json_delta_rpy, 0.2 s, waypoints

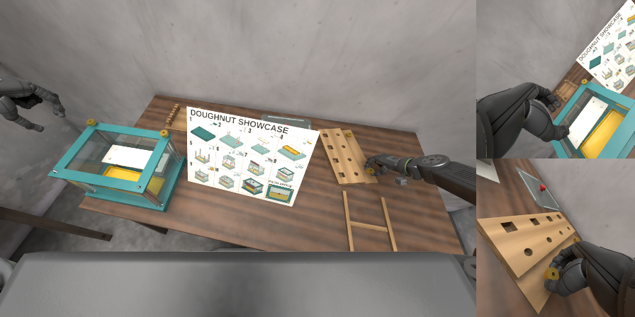R 454 -537 32, 0 0 -100, 95 32 0, 19, tips 13 24 104, 19 56 105, 5 55 106, -8 34 53, -18 33 48. L 392 407 388, 1 0 -100, -91 42 0, 34, tips 13 -16 105, 20 -62 105, 5 -63 105, -8 -34 56, -19 -34 49. Base. Head 0 58. Camera 121 -1 667, 52 0 -85, 0 -100 0

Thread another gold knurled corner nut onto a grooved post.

{"right": {"position": {"x": 7.3, "y": 29.1, "z": 39.0}, "rotation": {"roll": 0.0, "pitch": 0.1, "yaw": 0.7}, "grip": 0.05, "thumb": {"thumb_x": 0.5, "thumb_y": 11.7, "thumb_z": -3.2}, "index": {"index_x": -0.6, "index_y": -4.4, "index_z": -1.0}, "middle": {"middle_x": 0.0, "middle_y": -7.4, "middle_z": -2.6}, "ring": {"ring_x": 0.0, "ring_y": 0.0, "ring_z": -1.7}, "little": {"little_x": 1.0, "little_y": 0.0, "little_z": -1.5}}, "left": {"position": {"x": -0.5, "y": 0.2, "z": 0.1}, "thumb": {"thumb_x": 0.1, "thumb_y": -0.1, "thumb_z": 0.0}, "index": {"index_x": 0.0, "index_y": 0.8, "index_z": -0.1}, "middle": {"middle_x": 0.0, "middle_y": -0.5, "middle_z": -0.1}, "ring": {"ring_x": 0.0, "ring_y": 0.0, "ring_z": 0.1}, "little": {"little_x": 0.2, "little_y": -0.4, "little_z": -0.6}}, "base": {"forward": 0.0, "left": -0.1, "turn_left": 0.0}}
